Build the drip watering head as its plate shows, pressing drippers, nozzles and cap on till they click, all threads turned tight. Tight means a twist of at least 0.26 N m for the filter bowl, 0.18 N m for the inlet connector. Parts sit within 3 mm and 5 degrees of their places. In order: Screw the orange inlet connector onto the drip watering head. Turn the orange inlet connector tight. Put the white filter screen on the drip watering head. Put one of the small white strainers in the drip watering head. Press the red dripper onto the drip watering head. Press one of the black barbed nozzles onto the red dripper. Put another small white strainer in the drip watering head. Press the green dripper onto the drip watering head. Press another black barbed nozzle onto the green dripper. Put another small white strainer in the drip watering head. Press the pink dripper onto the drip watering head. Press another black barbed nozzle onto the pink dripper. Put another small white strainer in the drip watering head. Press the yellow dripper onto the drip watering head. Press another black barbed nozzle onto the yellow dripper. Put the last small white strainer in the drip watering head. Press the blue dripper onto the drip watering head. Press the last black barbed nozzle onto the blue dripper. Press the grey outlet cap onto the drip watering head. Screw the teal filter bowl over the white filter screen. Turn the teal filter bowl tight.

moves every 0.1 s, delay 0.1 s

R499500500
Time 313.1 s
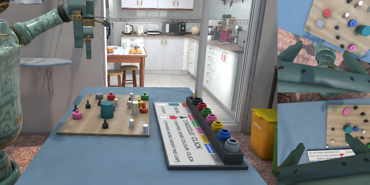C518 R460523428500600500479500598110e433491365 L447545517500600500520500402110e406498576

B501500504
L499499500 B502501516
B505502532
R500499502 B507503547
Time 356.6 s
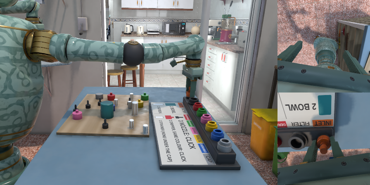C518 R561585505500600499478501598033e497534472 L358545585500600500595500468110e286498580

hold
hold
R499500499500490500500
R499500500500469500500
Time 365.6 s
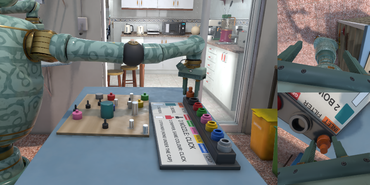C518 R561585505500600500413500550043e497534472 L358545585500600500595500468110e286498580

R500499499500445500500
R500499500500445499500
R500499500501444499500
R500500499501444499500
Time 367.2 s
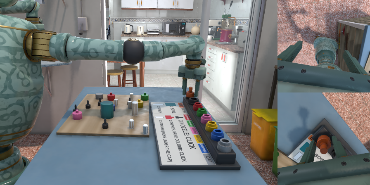C518 R561585505500600500592500460043e497532471 L358545585500600500595500468110e286498580

R500500499501444499500
R500499499500445499500
R500499500500445499500
R500499500500444500500
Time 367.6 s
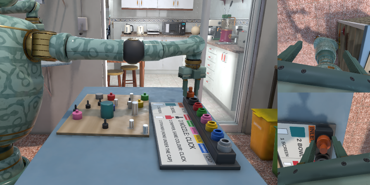C518 R561585505500600500592500540043e497532471 L358545585500600500595500468110e286498580

R499499499500445500500
R499500500500449499500
R500500500500467499500
R500499499500487500500
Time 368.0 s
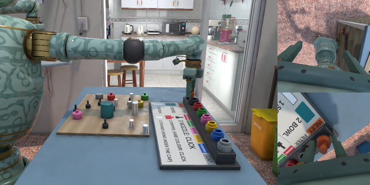C518 R561586505500600500539500592043e497531471 L358545585500600500595500468110e286498580

hold
R499500499500501500483
R499500500500501500500
R500499500
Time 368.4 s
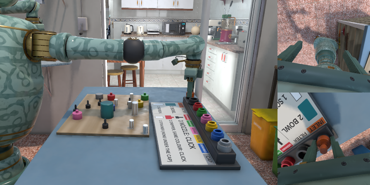C518 R561585505500600500535500594033e497531471 L358545585500600500595500468110e286498580

hold
R500499500500504500500
R500499500500523500500
R500499500500543501500
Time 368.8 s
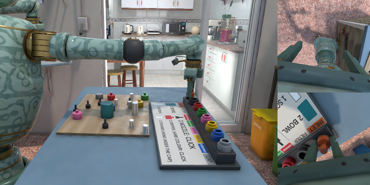C518 R561585505500600500541500591033e497531471 L358545585500600500595500468110e286498580

R500499500500553501500
R500499500500555501500
R500499500500556501500
R500499500500556501500
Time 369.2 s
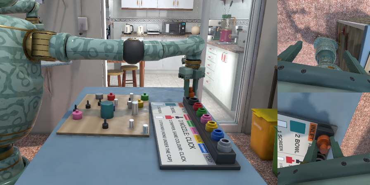C518 R561586505501600500592499538033e497532471 L358545585500600500595500468110e286498580

R500499500500556502500
R500499500500556502500
R499499500500556502500
R499499500500556502500
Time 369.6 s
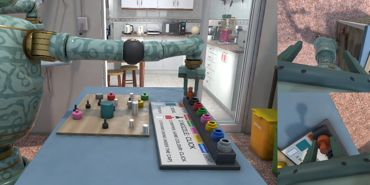C518 R561586505501600499591499459033e497532471 L358545585500600500595500468110e286498580

R499499500501556502500
R499499500501556502500
R499499500501556501500
R499499500501556501500
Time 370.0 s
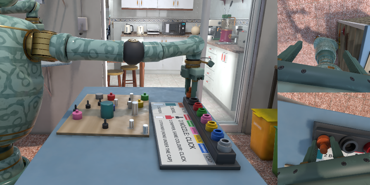C518 R561586505501600499532498405033e497533471 L358545585500600500595500468110e286498580

R499499500501556501500
R499499500502556501500
R500499500500500500500
R500499499
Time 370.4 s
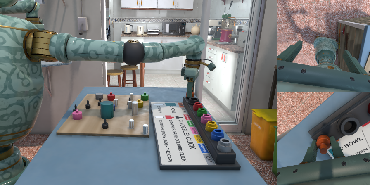C518 R561586505500600499462499407034e497533471 L358545585500600500595500468110e286498580

hold
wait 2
R500499499500501500500
R501499500500509500500
R501499500501519500500
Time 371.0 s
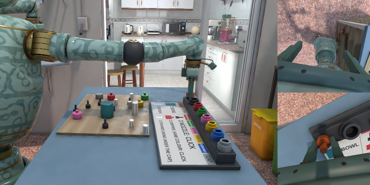C518 R561586505500600499483499402033e497533471 L358545585500600500595500468110e286498580

R501498499501524500500
R501498499501524500500
R501498499501524500500
R501498499500526500500
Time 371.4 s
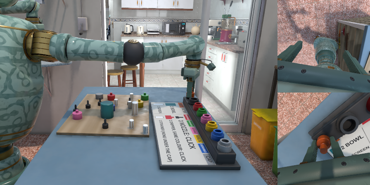C518 R561586505500600499456500410034e497533471 L358545585500600500595500468110e286498580

R500498500500526500500
R499498501501524500500
R499498501501517500500
hold
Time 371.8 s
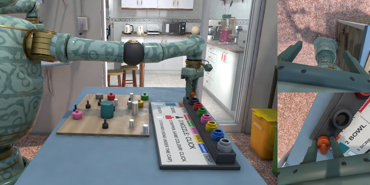C518 R562586504500600499429500429033e497534472 L358545585500600500595500468110e286498580

hold
R500498501500504500513
hold
hold
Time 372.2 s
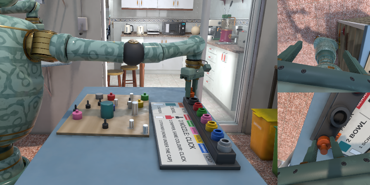C518 R562586504500600500425500433038e497534472 L358545585500600500595500468110e286498580

hold
R500498499
R499490499
R499479499
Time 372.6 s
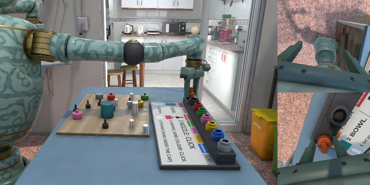C518 R562585505500600500424500435046e497534472 L358545585500600500595500468110e286498580

R496469498
R490465495500500500493
R477472488
R463483481
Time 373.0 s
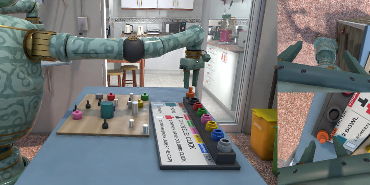C518 R560574504501600500424500435041e497530469 L358545585500600500595500468110e286498580

R454492477500499500500
R450498476
R449502476e478487448
R450503476
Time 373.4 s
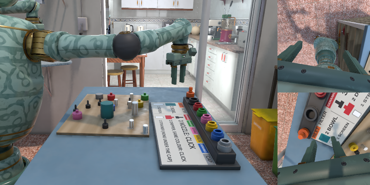C518 R543569495502600500424501435039e492523444 L358545585500600500595500468110e286498580

R450504476
R450504476
R450505476
R452507477
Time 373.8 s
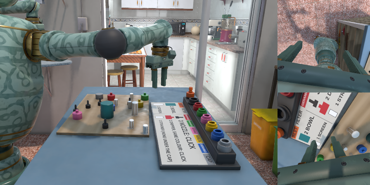C518 R522571485502600500424501435039e481521425 L358545585500600500595500468110e286498580

R457509480e473504473
R464511483499500501500e477506479
R475513488
R485514493
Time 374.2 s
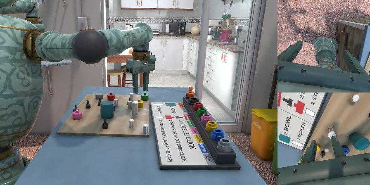C518 R504575477501600500424501435039e469522413 L358545585500600500595500468110e286498580

R493509497
hold
R500500499
hold
hold
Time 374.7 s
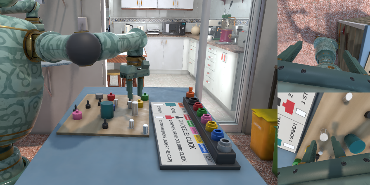C518 R500578475500600500424500435039e466523411 L358545585500600500595500468110e286498580

hold
R500507500
R500515500
R499518499
R499517499500500500495
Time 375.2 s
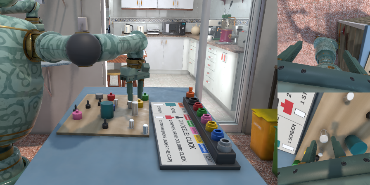C518 R500582475500600499424500435039e467524411 L358545585500600500595500468110e286498580

R500513499
R500509499
R500505500
hold
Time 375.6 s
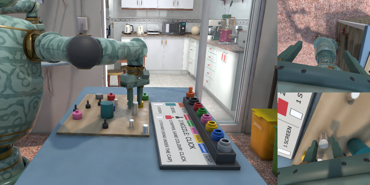C518 R500588474500600499424500435034e467525411 L358545585500600500595500468110e286498580

hold
R500499499500500500488
hold
hold
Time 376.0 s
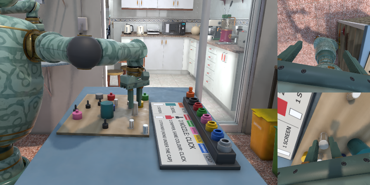C518 R500588474500600499424500435024e467525411 L358545585500600500595500468110e286498580

hold
R501490500500504500497e501502501
R504479501501508500500
R513472503501513500500
